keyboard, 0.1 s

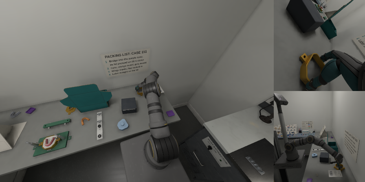R 42 677 622, -1 98 18, -99 1 -12, 75, tips 12 -3 105, 17 84 105, 3 84 105. Base. Camera 705, 0 74 67, 100 0 0

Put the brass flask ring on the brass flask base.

> a1 r20 s1 x15
